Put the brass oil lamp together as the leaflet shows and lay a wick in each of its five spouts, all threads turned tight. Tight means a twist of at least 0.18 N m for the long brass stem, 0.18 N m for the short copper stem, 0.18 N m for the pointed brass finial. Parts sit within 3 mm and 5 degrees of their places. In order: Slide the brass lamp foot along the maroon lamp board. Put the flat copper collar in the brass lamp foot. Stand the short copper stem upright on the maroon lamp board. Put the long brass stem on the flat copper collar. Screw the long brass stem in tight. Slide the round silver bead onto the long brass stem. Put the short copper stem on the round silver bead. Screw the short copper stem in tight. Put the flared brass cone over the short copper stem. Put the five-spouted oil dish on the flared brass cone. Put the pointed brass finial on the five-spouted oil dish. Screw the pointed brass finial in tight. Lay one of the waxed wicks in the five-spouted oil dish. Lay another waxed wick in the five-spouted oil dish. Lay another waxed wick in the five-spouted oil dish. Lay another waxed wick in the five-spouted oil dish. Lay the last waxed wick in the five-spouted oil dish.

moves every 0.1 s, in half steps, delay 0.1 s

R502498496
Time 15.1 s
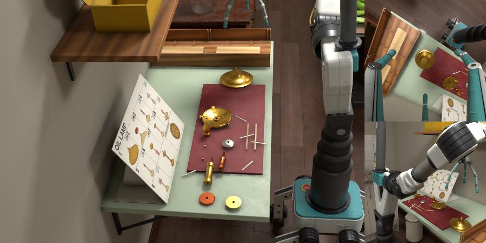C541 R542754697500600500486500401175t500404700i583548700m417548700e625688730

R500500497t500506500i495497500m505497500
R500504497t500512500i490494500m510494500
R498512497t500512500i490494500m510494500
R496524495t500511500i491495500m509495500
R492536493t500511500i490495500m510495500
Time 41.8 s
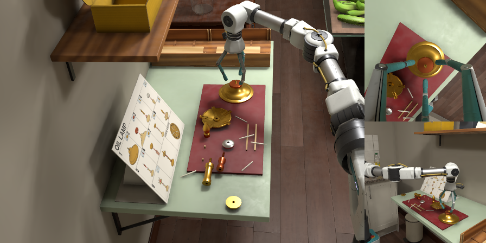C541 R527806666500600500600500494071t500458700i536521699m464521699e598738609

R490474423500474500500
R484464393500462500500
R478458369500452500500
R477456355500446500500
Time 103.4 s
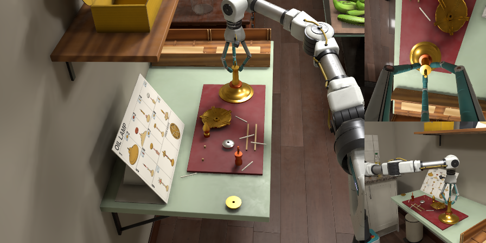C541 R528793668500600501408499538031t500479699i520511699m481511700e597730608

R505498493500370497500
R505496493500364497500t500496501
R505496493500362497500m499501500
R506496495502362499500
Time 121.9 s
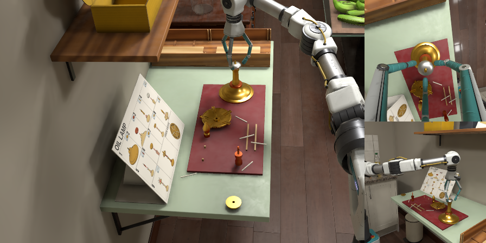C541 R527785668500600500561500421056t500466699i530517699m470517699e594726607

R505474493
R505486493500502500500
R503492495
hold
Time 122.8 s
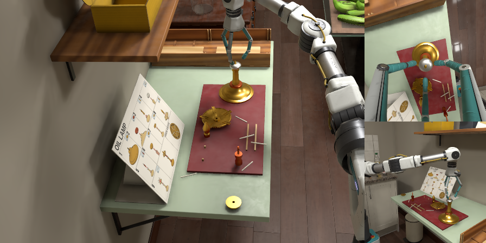C541 R527781668500600500560500420056t500466699i530517699m470517699e593724607

R508460494e494446492
R508442494500500503500e493418488
R507430492e488412484
R505434493e483420485
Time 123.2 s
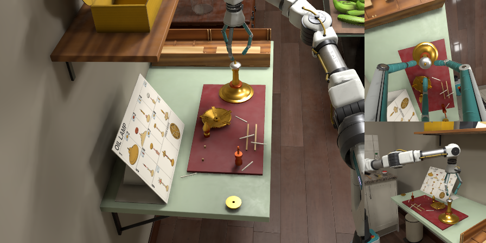C541 R528772668499600500560500420056t500466699i530517699m470517699e593712605

R503444495e481438489
R503458495e484450492
R503458495500500500500e483454495
R503454495e482446494
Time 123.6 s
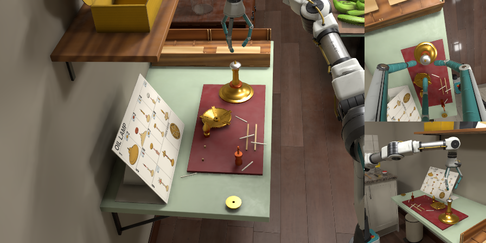C541 R528764668499600500560500420056t500465699i530517699m470517699e592701603

R503456495e482444494
R502468493502500499500e482452494
Re485476497
hold
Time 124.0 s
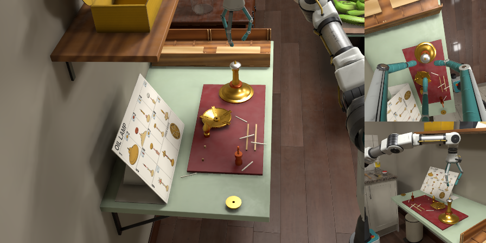C541 R528758668500600500560500420056t500465699i530517699m470517699e591691602

hold
hold
hold
R503500482500494500500t500502500i498499500m501499500
R502506468500486500500t500505500i496498500m504498500
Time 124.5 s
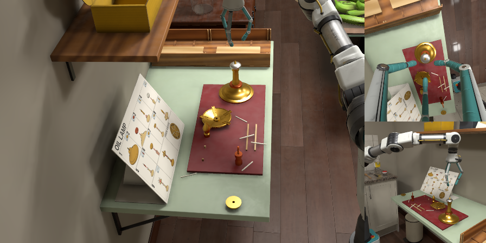C541 R527758668500600500561500420056t500466699i530517699m470517699e591691602

R501516438500472500500
R500526410501460502500t500505500i496498500m504498500
R500538378500446500500t500504500i496498500m504498500
R497546354498434501500i496498499m504498499
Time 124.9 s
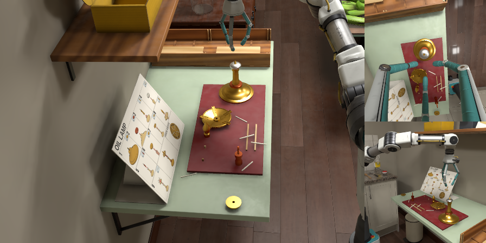C541 R527762657500600501574500432046t500472699i525515699m474515699e603690603

R494552339498426501500t500508498i489494497m510494497
R492554333498424501500t500501500i498499500m501499500
R493554331500422500500t500499500i502501501
R493554331499422498500t500496501
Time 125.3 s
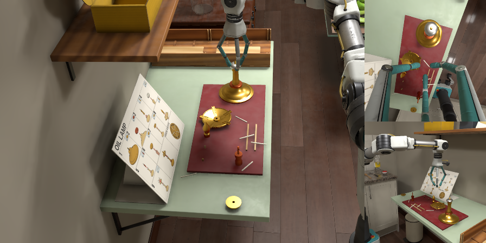C541 R525772630499600501595501470032t500477699i519511698m481511698e613694605

R493554331499422498500m498501501
R492554333497422500500
R493554334497424500500e477534510
R493554334497424500500e465536510
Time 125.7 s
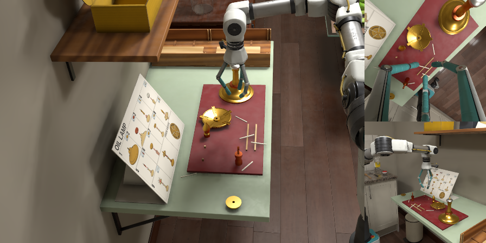C541 R524782601500600501599500517040t500474699i523513699m477513699e611698606

R493554337498426501500e448516503
R493552344498428501500
R493552363498436501500
R493552385498446501500
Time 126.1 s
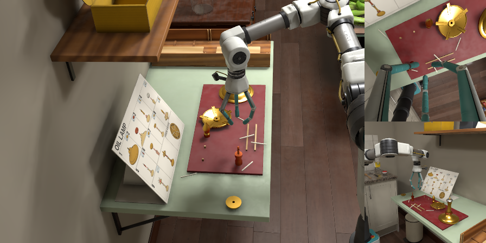C541 R522791574500600501582499558040t500474699i523513699m477513699e600695605

R496550424498464501500
R498542458
R500526484497494502500
hold
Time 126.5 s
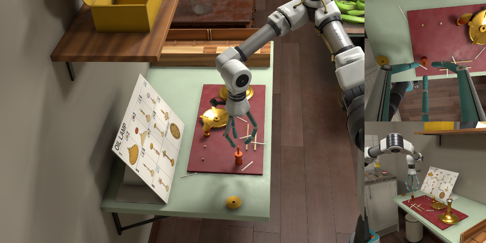C541 R521800561500600501568499573040t500474699i523513699m477513699e591692602

hold
R502498499500500500500
hold
hold
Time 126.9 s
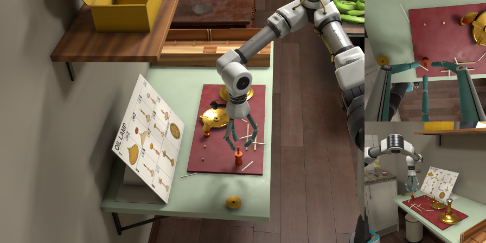C541 R521801561499600500568500574040t500474699i523513699m477513699e591693603

hold
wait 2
R500498500
R498498501
hold
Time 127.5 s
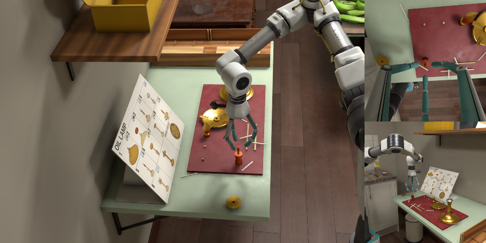C541 R521801561500600500568500574040t500474699i523513699m477513699e591693603

hold
hold
R500510497
R500526497
R500546497
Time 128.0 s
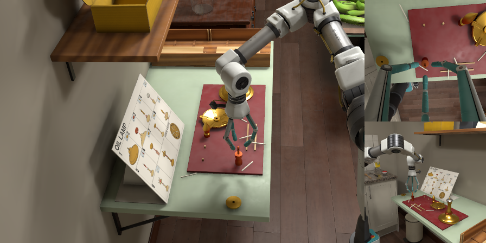C541 R521802561500600500568500574040t500474699i523513699m477513699e590693602

R502558496
R502556496
R502546496
R502528499
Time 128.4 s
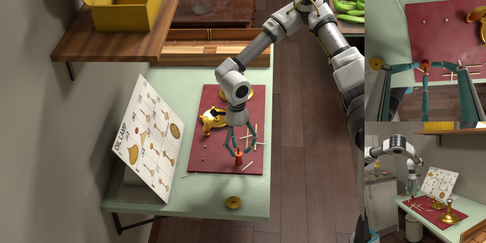C541 R520812561500600500568500574040t500474699i523513699m477513699e585694602

hold
hold
R503498498
hold
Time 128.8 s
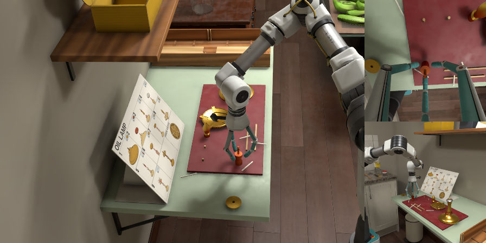C541 R520815561500600500568500574040t500474699i523513699m477513699e585695602

Rt500502500i498499500m502499500
Rt500507500i494496500m507496500
Rt500511500i490494500m510494500
Rt500511500i490494500m510494500
Rt500501500i498499499m503498499
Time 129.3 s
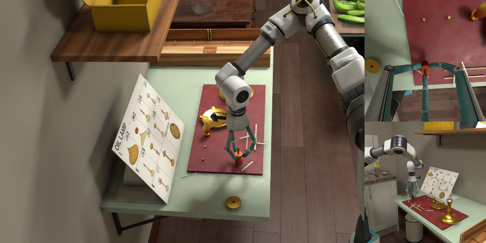C541 R521815561500600500568500574024t500482700i516509700m483510700e585695602

Rt500505497i492496496m510494495
Rt500509496i488493494m514491493
hold
Ri489494496m513493495
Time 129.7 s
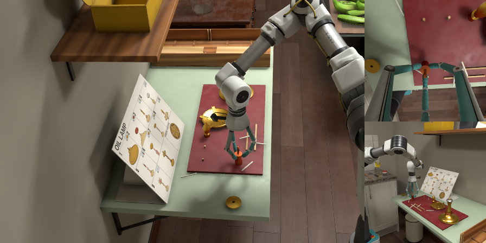C541 R521815561500600500568500574023t500482699i515509698m484509699e585695602

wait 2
R500484497
R502468499
R503444510500496500500
R504424530500490500500
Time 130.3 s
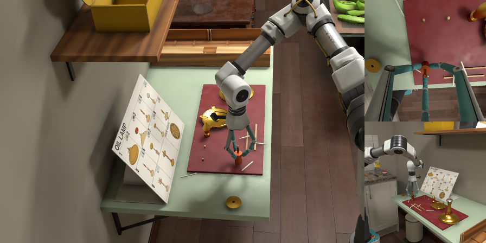C541 R520812562500600500568500574023t500482698i515509698m484509699e587694602

R506418572500478500500i488493496m513492495
R508426609500466500500t500511496i486492495m515491494e604580535
R510442622500462500500t500513495i484491494m517490493e595608532
R510454612502464499500t500514495i483490493m519490492e569576519
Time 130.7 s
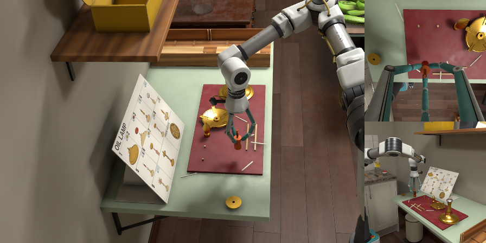C541 R521799575499600500557501582022t500482698i515509698m484509699e604705607

R508458606502466499500t500513496m519489493e544512504
R509452618503462498500
R512444634502458499500
R512440647503454500500
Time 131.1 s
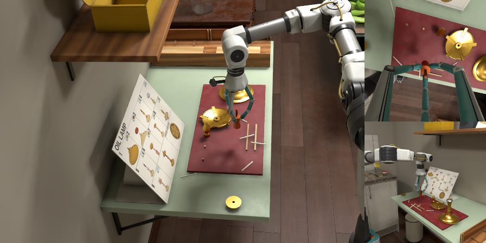C541 R522792595500600499537501593022t500483698i515509698m485509699e611704607

R511438652503452500500
R511438652503452500500
R511438652503452500500
R513438651503452500500
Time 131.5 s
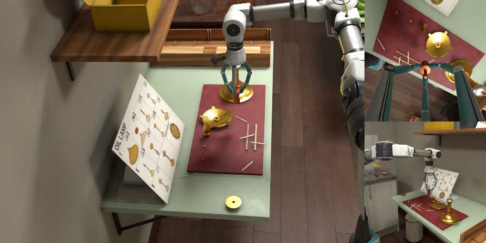C541 R524782622499600499510501600022t500483698i515509698m485509699e613703607

R513440651502452499500
R512442644502454499500
R513444638503456500500
R510450622503460500500
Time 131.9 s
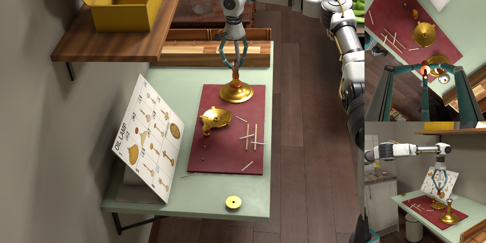C541 R526773649500600498482502598022t500483698i515509698m485509699e605701606

R508460606504464502500
R505482573504474502500
R503504539504484502500
R504512512
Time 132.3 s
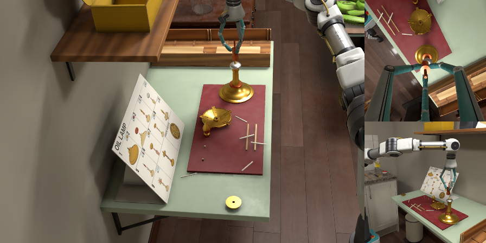C541 R527768667500600499463501593022t500483698i515509698m485509699e594698605

hold
hold
R505496493
hold
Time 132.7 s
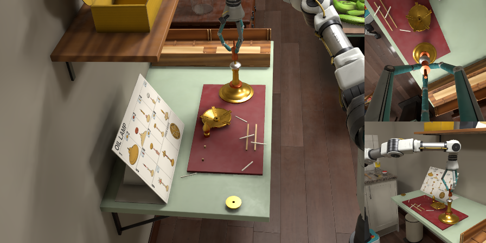C541 R527770668499600500461500592022t500483698i515509698m485509699e594699605

hold
R507502492502500499500
R508510491503500500500
R507516489
R507516492
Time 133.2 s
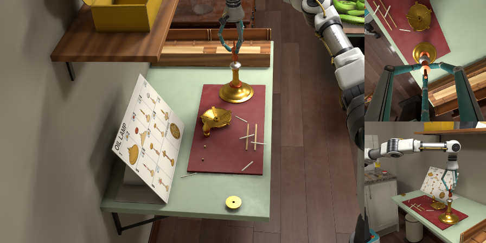C541 R527771668500600501461499592022t500483698i515509698m485509699e595699605

R505514493
R505512493
hold
hold
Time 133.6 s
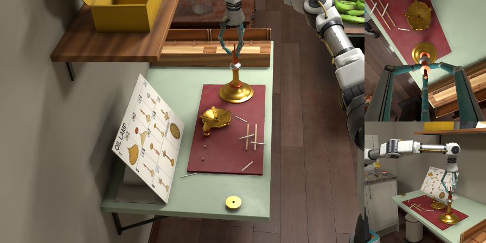C541 R527774668500600501461499592022t500482698i515508698m485509699e596700606

hold
R503498495500516500500
R503498495500536500500
R503498495500572500500
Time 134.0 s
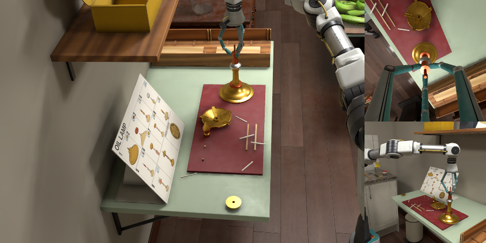C541 R528774668500600501466499594022t500483698i515508698m485509699e595700605

R505498493501604502500
R506498495500626503500
R506498495500634503500
R506498495498638501500
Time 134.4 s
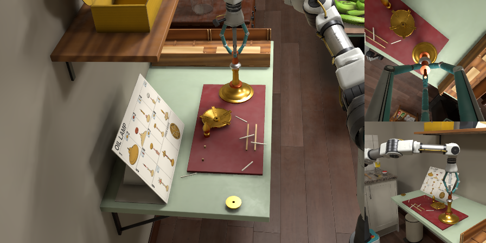C541 R528774668499600501526499597022t500483698i515508698m485509699e595699605

R503498495498638501500
R503498495500638503500
R503498495500636503500
R505498493500636503500
